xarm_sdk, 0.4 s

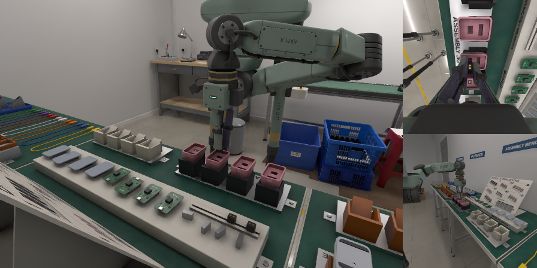R 581 3 77, 0 0 -100, 98 -22 0, 9. Base. Camera 1068 118 309, -87 -29 -39, -32 95 1
arm.set_servo_cartesian([581.1, 2.6, 76.5, 180.0, -0.2, 77.5])
arm.set_gripper_position(65)
base.move(0.0, 0.0, 0.0)

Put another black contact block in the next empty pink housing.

arm.set_servo_cartesian([581.4, 2.3, 71.5, 180.0, -0.1, 77.5])
arm.set_gripper_position(48)
base.move(0.1, 0.0, 0.0)
